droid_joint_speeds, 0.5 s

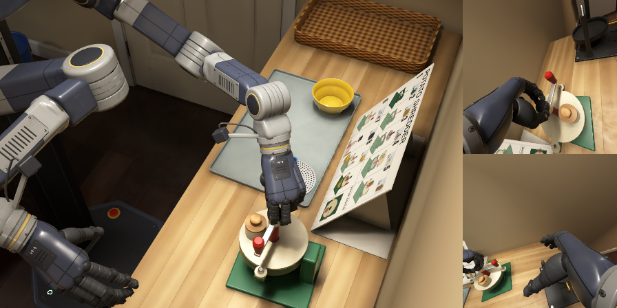R joints -19 103 83 104 -50 -100 -37, 525 -320 1219, 31 59 -74, 88 -47 0, 96, tips 15 -12 123, 21 106 124, 4 106 125, -13 107 122, -28 104 102. L joints 2 65 -39 50 48 -71 -20, 662 -7 1036, 0 0 -100, -68 73 0, 21, tips 19 -30 124, 24 -66 125, 6 -66 125, -10 -40 64, -21 -39 58. Torso joints 667. Base. Camera 917 -597 1997, -33 55 -77, 87 48 -3

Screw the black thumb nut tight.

[0.00, 0.00, 0.00, 0.01, 0.00, 0.00, 0.00, 0.00, 0.000, 0.000, 0.000, 0.000, 0.000, 0.000, 0.000, 0.000, 0.000, 0.000, 0.000, 0.000, 0.000, 0.000, 0.000, -0.14, 0.28, 0.14, -0.68, 0.47, -0.21, -1.20, 0.97, -0.010, -0.004, -0.001, 0.000, 0.002, -0.002, 0.000, -0.001, 0.000, 0.000, 0.000, -0.010, -0.001, -0.002, -0.007, 0.000, 0.000, 0.000, 0.000]
